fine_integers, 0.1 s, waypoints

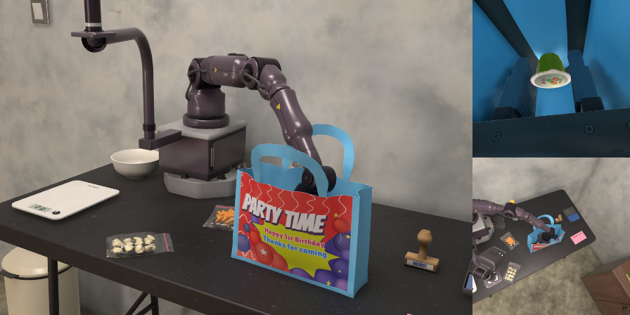R 371 -316 32, -45 3 -89, -6 -100 -1, 34. Camera 762 -1182 504, -47 83 -29, 87 50 2
37099,-31584,3244,-30372,826,7256,3431

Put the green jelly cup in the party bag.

37066,-31648,3086,-30386,812,7182,4421
